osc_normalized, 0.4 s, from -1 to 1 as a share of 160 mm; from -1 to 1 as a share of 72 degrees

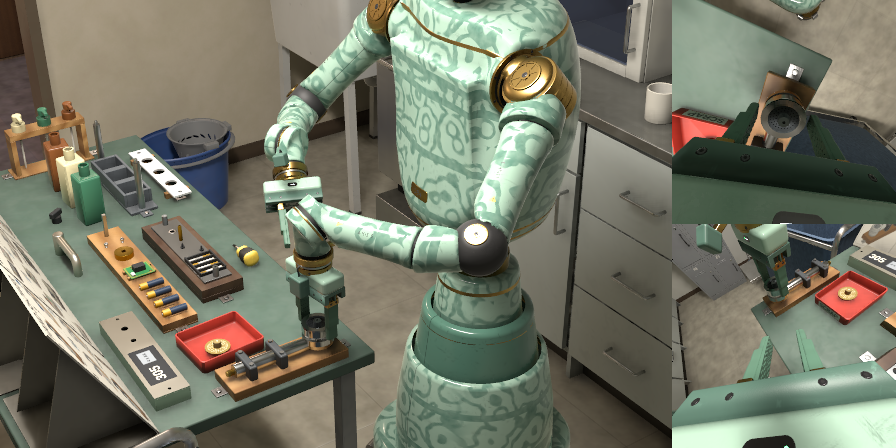R 414 -7 128, 28 77 -57, 94 -35 -2, 34. L 472 181 69, -1 0 -100, -20 98 0, 68. Base. Camera 1173 1668 1220, -39 -77 -50, -88 46 -3

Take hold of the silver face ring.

[0.000, 0.000, 0.000, 0.000, 0.000, 0.000, 0.37, 0.003, -0.003, 0.001, 0.002, -0.003, 0.688, -0.24, 0.000, 0.000, 0.000]
